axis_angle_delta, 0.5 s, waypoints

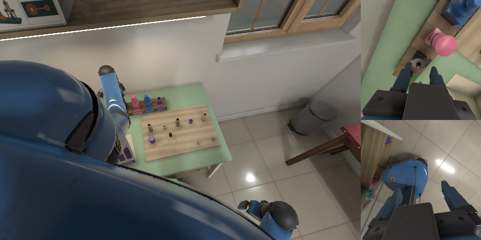R 230 -235 131, 0 0 -100, -8 -100 0, 94. L 420 650 127, 0 0 -100, -40 -92 0, 46. Base. Head 30 59. Camera 89 34 891, 44 26 -86, 50 -87 0

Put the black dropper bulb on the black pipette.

right position: 0.0 0.0 0.0
left position: -0.2 -9.9 0.7; rotation: -0.01 0.03 1.00 17.0; gripper: 3.3
base: 0.0 0.0 0.0
